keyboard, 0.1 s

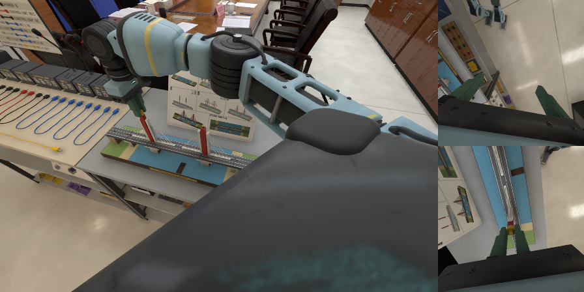R -260 360 440, 0 100 0, -29 0 -96, 17. L -421 213 -29, 0 100 0, -79 0 -62, 110. Base. Head -38 51. Camera 1393, 0 78 63, 100 0 0

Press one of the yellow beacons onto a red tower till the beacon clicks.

R> f2 x17
